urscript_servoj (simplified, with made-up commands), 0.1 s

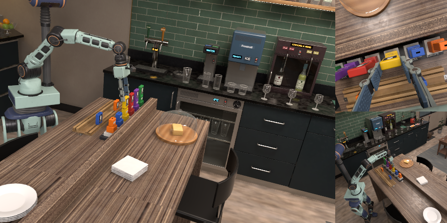R joints -19 41 37 64 -25 72 13, 533 402 190, 14 12 -98, 62 -78 -1, 49. Torso joints 451. Base. Camera 2030 -442 842, -73 57 -39, 57 81 12
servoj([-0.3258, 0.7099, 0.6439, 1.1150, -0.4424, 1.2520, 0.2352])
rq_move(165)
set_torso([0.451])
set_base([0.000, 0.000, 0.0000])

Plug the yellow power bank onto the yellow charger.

servoj([-0.3252, 0.7106, 0.6428, 1.1215, -0.4433, 1.2446, 0.2367])
rq_move(182)
set_base([0.000, 0.000, 0.0002])
